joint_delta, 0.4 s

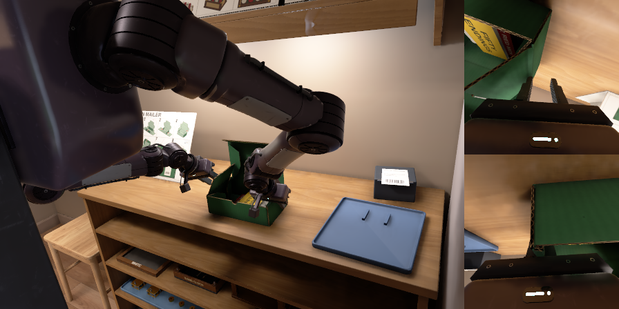R joints 52 33 -96 76 -13 -42 104, 594 -155 829, 63 -3 -78, 2 100 -2, 9. L joints 7 11 -27 85 -1 -43 41, 594 92 881, 68 -16 -72, -5 97 -26, 36. Torso joints 867. Base. Camera -259 -533 1368, 79 50 -35, 49 -86 -12

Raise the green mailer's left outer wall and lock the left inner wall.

R500499492501509501493491 L501500497495500497498501 B500500500
